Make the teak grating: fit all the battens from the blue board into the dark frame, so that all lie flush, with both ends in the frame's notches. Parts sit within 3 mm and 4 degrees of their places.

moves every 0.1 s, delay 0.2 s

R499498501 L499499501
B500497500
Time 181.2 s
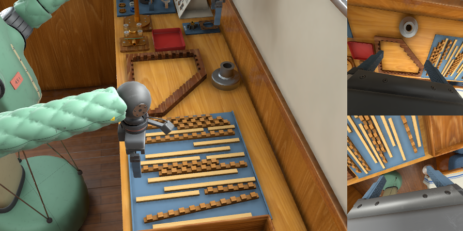C544 R482700414500600500501500400110e365635362 L548679570500600500501500400110e447641646

B501489500
L498498500 B502479500
B503470500
B504462500
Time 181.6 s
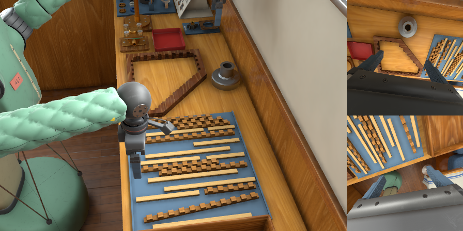C544 R482699410500600500501500400110e366635357 L549679566500600500501500400110e448641641

B504455500
B504451500
B504450500
B504451500
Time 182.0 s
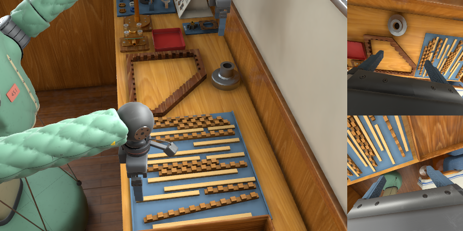C544 R484700390500600500501500400110e368635339 L551679547500600500501500400110e450641623

B504456500
B504460500
B503468499
B502477499
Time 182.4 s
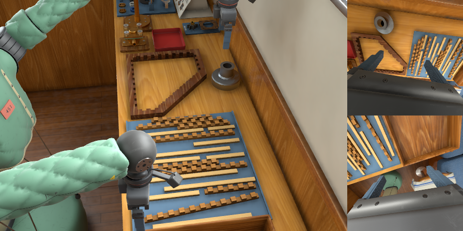C544 R486700371500600500501500400110e370634319 L552678527500600500501500400110e451641604

B501488500
hold
R498497503
hold
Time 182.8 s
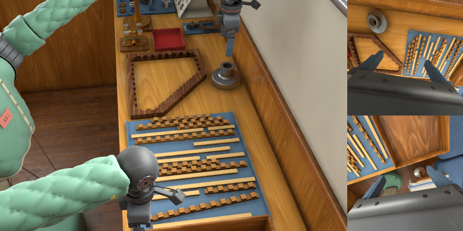C544 R486700364500600500501500400110e370634313 L553679521500600500501500400110e452641598

hold
hold
R499499500 L499498500
hold
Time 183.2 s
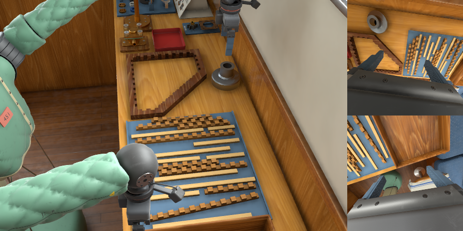C544 R486700364500600500501500400110e370635313 L553679521500600500501500400110e452641597

L498499504
hold
hold
R498499498 L494499494500500500460
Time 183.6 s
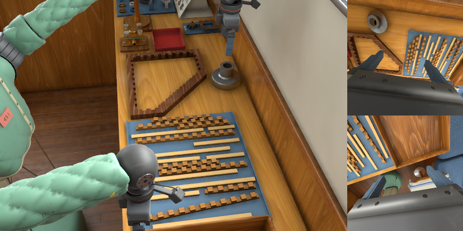C544 R486700365500600500501500400110e370634313 L553679522500600500501500400110e452641598

R496499496 L489501488500500500460
R494499494 L483506484500499500460
R493499492 L479513480500498500460
R492499489 L477521476500497500460e504505497
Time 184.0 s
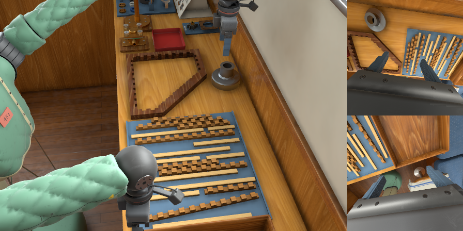C544 R485700363500600500501500400110e369636312 L549680517500600500501500400070e452641598

R491499487 L476527473499497500460e505506496
R489500485 L475532473499498500474e507509496
R488501483 L476536474500498500500e509512495
R488500482 L476538475500497500500e510513494
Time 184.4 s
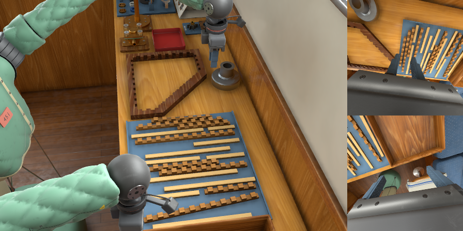C544 R482701357500600500501500400110e364641308 L538692506500600500505500400030e452642599

R488500481 L477539476e511514493
R487500481 L479540477499498500500e512515492
R487500482 L480541479499498500500e512515490
R488500482 L481542481500498500500e513517489
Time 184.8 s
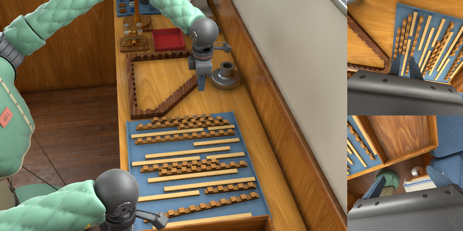C544 R476702348500600500501500400110e357649303 L527713493500600500509500400023e454646598

R489500483 L483542482e514518488
R489500485 L484543484499499500500e514518488
R489500486 L486542486
R490499488 L490538490
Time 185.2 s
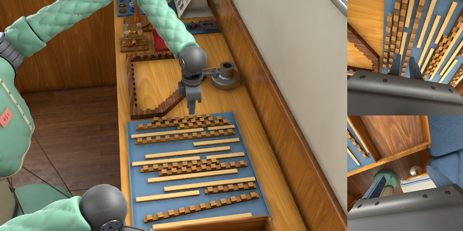C544 R472703341500600500501500400110e352658299 L521730486500600500511500401023e458652595

R492500490 L494532495
R494499493 L497523499e509514492
R496499496 L498516500e507509492
L498507501
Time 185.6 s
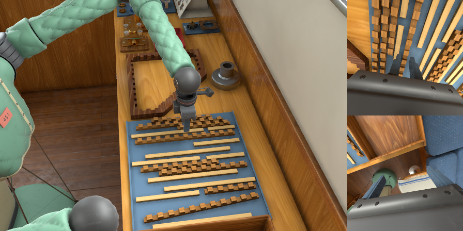C544 R469703336500600500501500400110e349664297 L518745483500600500511500401023e462658593

hold
L499498501500500500500
hold
hold
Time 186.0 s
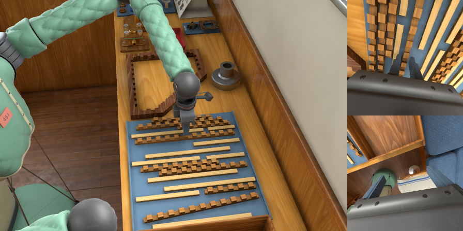C544 R468703336500600500501500400110e349665297 L518747483500600500511500401023e462659593

hold
R498498501 L499498501
R496496501 L499497501
L498497501
L498497501
R498498501
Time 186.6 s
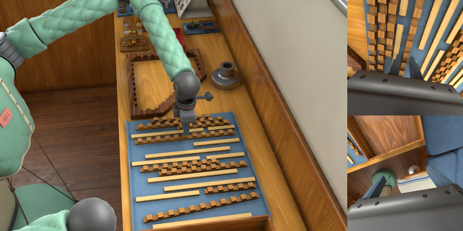C544 R468703336500600500501500400110e348665297 L518746483500600500511500401023e462659593

hold
L499499501500500500497
L500503501
L501510500
L501514500
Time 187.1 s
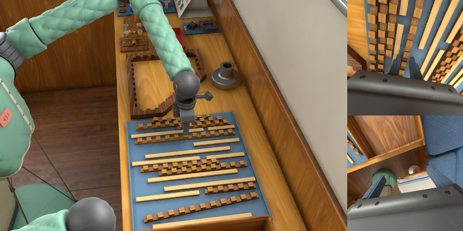C544 R468703336500600500501500400110e348665297 L518746483500600500511500401020e462659593

L500515501
L499513501
L498512502500500500480
L499508501
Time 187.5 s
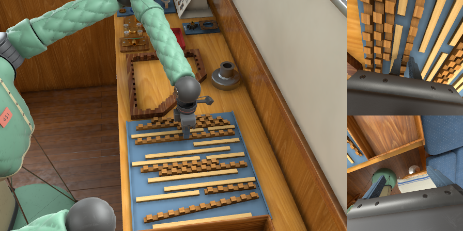C544 R468703336500600500501500400110e348665297 L518752483500600500511500401020e463663593

hold
L499499502e503501493
L499492502e501497494
L497480505e497492500
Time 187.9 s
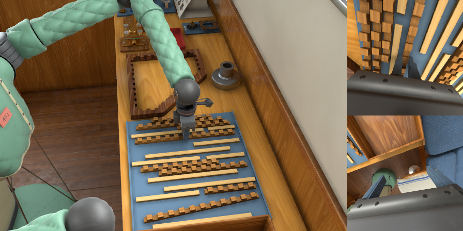C544 R468703336500600500501500400110e348665297 L518754483500600500511500401015e464663592

L493469511500499500500
L487471520500495500500
L481480528500489500500
L480488532500485500500e485492524
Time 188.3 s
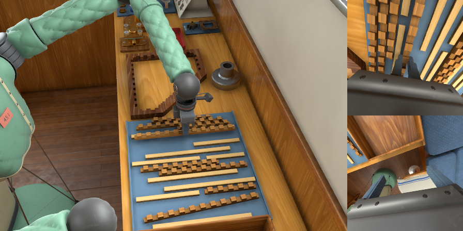C544 R468703336500600500501500400110e348665297 L517745486500600500513500401015e459657598

L482494530500483500500e486493521
L483497528500482501500e487495519
L483497528500481501500e486496519
L483497528500481500500
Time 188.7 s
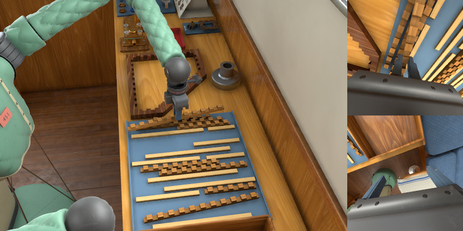C544 R468702336500600500501500400110e348665297 L509741499500600500536500407015e452653610

L482498528500481500500
L482498528500481500500
L483499528500481500500
L483499528500481500500e484497517
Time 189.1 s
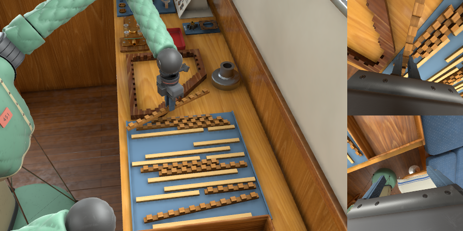C544 R468703336500600500501500400110e348665297 L501741513500600500564500423015e443651621

L483499527500481500500e483496517
L482498527500482500500e483498517
L482498528500482501500
L483498528500481501500
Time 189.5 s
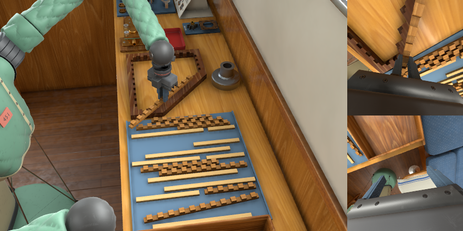C544 R468703336500600500501500400110e348665297 L494741525500600500583499445015e434650632

L483499528500481500500
L483499527500482500500e481500517
L483499527500481500500
L483499528501481500500
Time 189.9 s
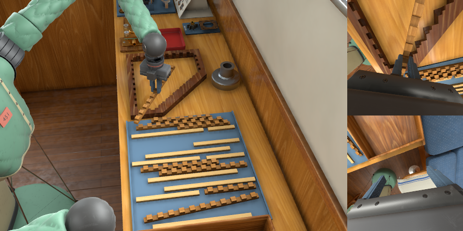C544 R468703336500600500501500400110e348665297 L489741536500600499594500467015e424650642

L482499528501482500500
L482499529500482500500e478522525
L480500533500483500500e474527528
L480503534500488501500e473520524
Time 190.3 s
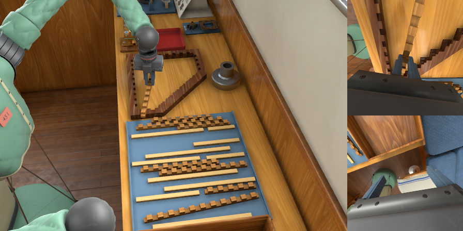C544 R468703336500600500501500400110e349665297 L482741548500600500600500496015e413655653

L480502531500494500500e473520522
L484506524500498500500e481526518
L491510514e492522511
L497507506e501511503
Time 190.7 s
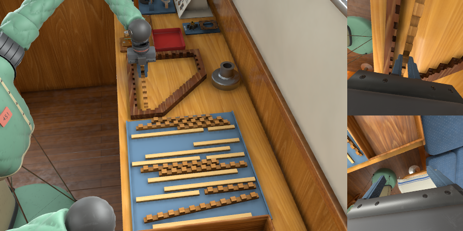C544 R468703336500600500501500400110e348665297 L474742562500600500599500511015e400666664

L498503502
hold
hold
hold
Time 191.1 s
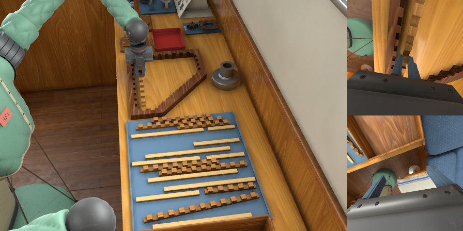C544 R468703336500600500501500400110e349665297 L473745565500600500599500511015e400669666

hold
hold
hold
hold
hold
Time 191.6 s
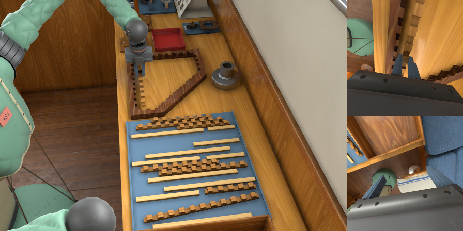C544 R468703336500600500501500400110e349665297 L473745565500600500599500511015e399669666

L500500499
L500502498
L500504499501500500500
L499506501
L499506502
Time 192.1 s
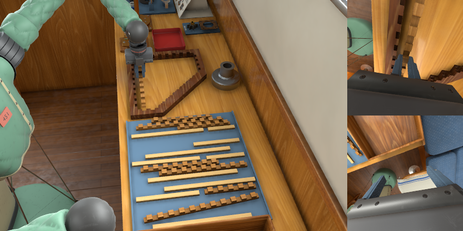C544 R468703336500600500501500400110e349665297 L473747564500600500599500511015e401668665

L499505502
L499503501
L499502500
L499501499
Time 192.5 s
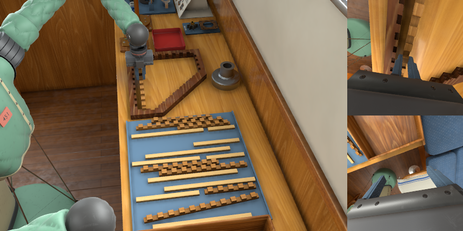C544 R468703336500600500501500400110e349665297 L473749564500600501599500511015e401669665

L499501498
L499501498
L499502499
L499505500498500500500
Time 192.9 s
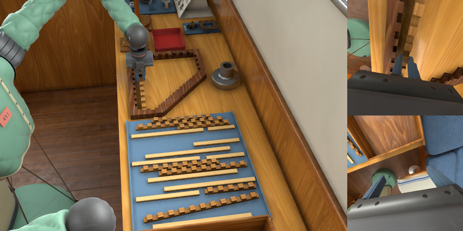C544 R468703336500600500501500400110e349665297 L473750563500600501599500511015e402669664

L499508501
L499510502
L499510502
hold
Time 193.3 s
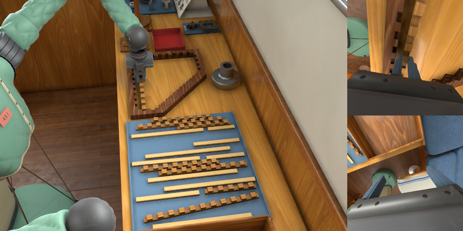C544 R468703336500600500501500400110e349665297 L473752563500600501599500512015e403670665

hold
hold
L499505501498501500500
L499498501e500500500
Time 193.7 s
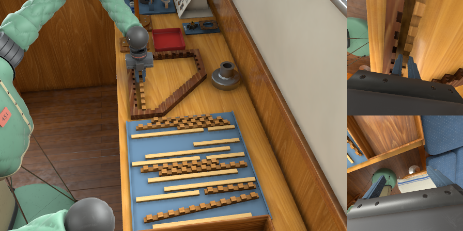C544 R468703336500600500501500400110e349664297 L473752563500600500599500512015e403670665

L499490501497500499500e496497501
L498482501496500499500e493496502
L497481501497500499500
L498485500
